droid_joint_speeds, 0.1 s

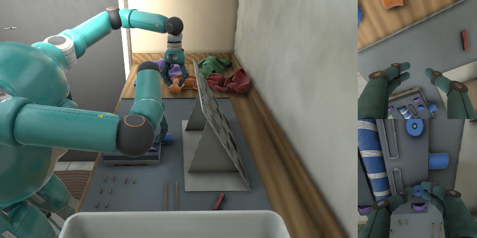R joints 103 31 -65 103 83 -98 93, 417 35 63, 0 -1 -100, 100 -1 0, 15, tips 0 -17 145, 12 15 146, -12 16 147. L joints 108 91 -78 102 -77 87 9, 497 359 134, 0 -1 -100, 89 -45 1, 30, tips 0 24 145, 12 -23 146, -12 -22 146. Torso joints 400. Base. Camera 490 -807 606, 2 87 -49, 100 -2 0

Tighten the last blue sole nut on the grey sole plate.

[-0.06, -0.11, 0.11, -0.14, 0.00, -0.18, 2.12, 1.00, 0.000, 0.000, 0.000, 0.000, 0.000, 0.000, 0.000, 0.000, 0.000, 0.00, 0.00, 0.00, -0.01, 0.00, 0.00, -0.01, 0.76, 0.000, 0.000, 0.000, 0.000, 0.000, 0.000, 0.000, 0.000, 0.000, -0.001, 0.000, 0.000, 0.00]
